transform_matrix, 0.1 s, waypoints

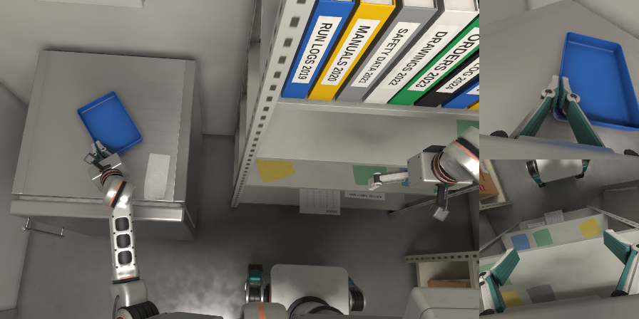R 414 -58 389, 0 0 -100, 0 100 0, 144. L 574 766 32, 67 47 -57, 58 -82 0, 2. Camera 212 372 1258, 27 -5 -96, 4 -100 6
right matrix: -1.000 -0.001 -0.001 0.414 -0.001 1.000 0.001 -0.058 0.001 0.001 -1.000 0.389; gripper: 0.144
left matrix: 0.466 0.577 0.671 0.574 0.329 -0.817 0.474 0.766 0.821 0.000 -0.571 0.032; gripper: 0.002

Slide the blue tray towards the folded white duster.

right matrix: -1.000 0.000 -0.001 0.415 0.000 1.000 0.000 -0.058 0.001 0.000 -1.000 0.388
left matrix: 0.468 0.572 0.674 0.571 0.328 -0.820 0.468 0.767 0.821 0.002 -0.572 0.026; gripper: 0.024
